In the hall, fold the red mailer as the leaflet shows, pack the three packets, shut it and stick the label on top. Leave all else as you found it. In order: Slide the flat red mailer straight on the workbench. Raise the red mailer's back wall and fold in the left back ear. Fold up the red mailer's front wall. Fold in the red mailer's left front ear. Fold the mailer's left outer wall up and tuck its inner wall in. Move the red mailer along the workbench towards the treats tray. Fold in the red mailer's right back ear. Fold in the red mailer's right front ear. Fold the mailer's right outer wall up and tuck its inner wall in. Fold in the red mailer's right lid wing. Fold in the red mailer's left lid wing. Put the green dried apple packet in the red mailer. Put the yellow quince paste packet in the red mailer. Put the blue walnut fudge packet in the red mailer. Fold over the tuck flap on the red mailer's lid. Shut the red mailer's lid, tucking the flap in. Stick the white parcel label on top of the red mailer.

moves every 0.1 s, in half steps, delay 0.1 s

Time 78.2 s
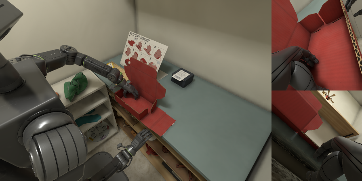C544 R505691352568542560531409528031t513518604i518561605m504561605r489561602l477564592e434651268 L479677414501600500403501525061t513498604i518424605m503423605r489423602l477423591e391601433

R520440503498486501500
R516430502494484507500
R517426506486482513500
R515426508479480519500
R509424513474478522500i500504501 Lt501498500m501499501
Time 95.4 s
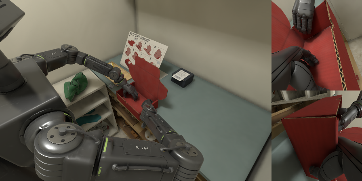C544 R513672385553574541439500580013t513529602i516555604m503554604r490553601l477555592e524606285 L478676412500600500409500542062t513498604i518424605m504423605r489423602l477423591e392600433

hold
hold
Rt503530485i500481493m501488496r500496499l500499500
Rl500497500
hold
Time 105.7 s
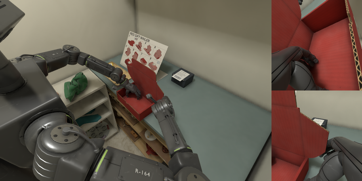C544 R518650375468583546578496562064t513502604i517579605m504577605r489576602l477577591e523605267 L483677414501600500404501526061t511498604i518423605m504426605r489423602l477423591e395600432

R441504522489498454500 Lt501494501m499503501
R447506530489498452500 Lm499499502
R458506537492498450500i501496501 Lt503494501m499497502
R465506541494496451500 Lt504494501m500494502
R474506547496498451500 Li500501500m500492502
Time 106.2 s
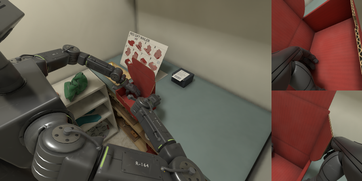C544 R509651380499591540574473562062t513502604i516575606m504576605r489576602l477577591e522612279 L483677414500600500404500526057t509497604i518423605m503432605r489423602l477423591e395600432

R480506553498500450500i503499500 Lt505495501m500491502
R490504557498504452500i503501499e479526581 Lt505496500m500490501
R501502560499510454500i504502499 Lt504497500m500489501
R513502563502516461500i503504499e468530577 Lt504499500m500488501
R522504561505520470500i503506500e452554560 Lm500488501
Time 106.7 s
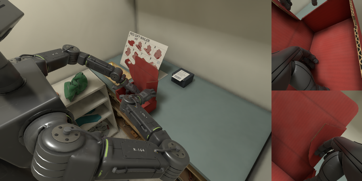C544 R507651389529588539563452561060t513502604i518571605m504576605r489576602l477577591e518618293 L482677414500600500404500526055t512494605i518424605m503429605r489423602l477423591e395600432

R518504542504516483500i501506500m500501500e456550534 Lt504501500m500488501
R512504519i500505500 Lm500489501
Ri500506500 Lt503503500
Ri500507500 Lt503505501
Ri500508500 Lt503506501
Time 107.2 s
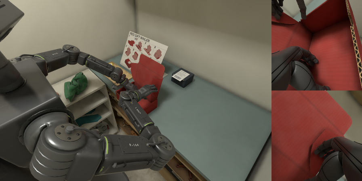C544 R511651397544582538562442553061t513502604i519573605m504576605r489576602l477577591e511625300 L483677414501600500404501526058t513493604i518424605m503420605r489423602l477423591e395600432

Ri499508499 Lt503507500m500496501
R485502494i499508499e480528489 Lt503507500m500498501
R452500479i499509499e433578471 Lt503508499
R424500464498498501500i499508499e398606456 Lt502507499m500499500
R416498458497496503500e391600452 Lm500500501
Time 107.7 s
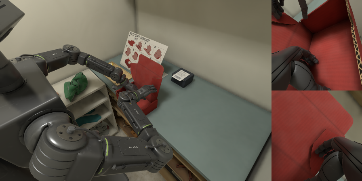C544 R508652396544582538562442553063t513502604i518578605m504576605r489576602l477577591e507630299 L483677414501600500404501526062t514497605i518424605m503420605r489423602l477423591e395600432

R432498460493490504500i500501499e414570456 Lt501504500m500501501
R455498468487482509500i500499500e448540462 Lt500503500m501502501
R475500477482476514500i500496500e477518467 Lt500502500m501503501
R486500482482472516500i500495501e492508473
R489500485481472518500e503500478 L492494500t499504500i500497500m501501501r500498500l500497499
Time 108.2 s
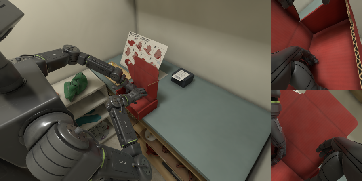C544 R495651389536586535560450562065t513502604i517581605m504576605r489576602l477577591e491644289 L483677414501600500404501526066t515500604i518424605m503420605r489423602l477423591e395600432

R489498485481472518500e517492484 L487450503m501501501
R492500492480470515500 L484404506t498501500i500498500m501503501
R496506501478466513500 L483368508t499497500e462428521
R501514513477462511500 L476376513496496501500m499501499
R505520520477460511500 L467410525487484501500
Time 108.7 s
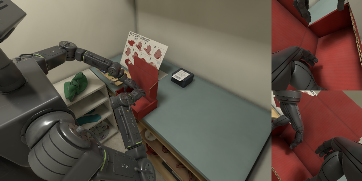C544 R492652387518594528549467581063t513502604i517577605m504576605r489576602l477577591e495642287 L481664415500600500404500526068t513502604i518421605m504421606r489421602l477420590e390594435

R507520522477460509500 L458446535479472503500
R506520524477460509500 L452468544475464502500
R507522522475460508500 L452476544473462501500
R507528520475462508500 L452478544471462501500
R506548518478466507500 L454478544471462501500t500498500i500501500m500501500r500502500l500502501
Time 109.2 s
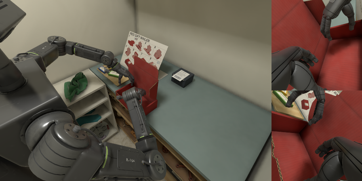C544 R493657391505599513523486596063t513502604i517577605m504576605r489576602l477577591e504635292 L472651422501599486400502507066t513500604i518421605m503422605r489421602l477420590e377588436

R507582514482474506500 L455482546471462501500t500493500i500504500m500502500
R506598508487482503500 L463488548471462499500t499498500i500501500m500501500
R504584501 L472496555472462495500i500501500m500501500
R500558498 L481502559473462493500
R499540498 L484506562473462491500t500501500
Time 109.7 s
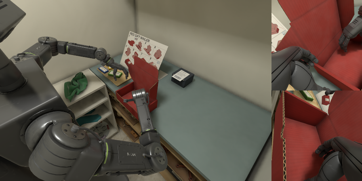C544 R495673394500600500505500600063t513502604i517577605m504576605r489576602l477577591e504634296 L464648433509594466402501478061t513497604i518423605m503423605r489423602l477422591e366587435

R499530498500500500500 L486506563476462490500
L486506563476462490500
Rt500501500 L506508557476462490500e504510499
Rm500501501 L543508550474460487500e535512507
L571506522478466488500
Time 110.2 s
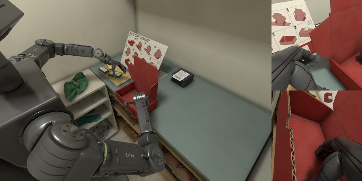C544 R494677394501600501505499600062t512502604i517577605m503576605r489576602l477577591e503635296 L462649446527584453413501451062t512498605i518424605m503423605r489423602l477422591e362590434

Ri501500500 L579502475486474490500
L554500441
Rm500502501 L510496435500494498500
Rt500502501 L476500447508496502500
L465500450515496506500
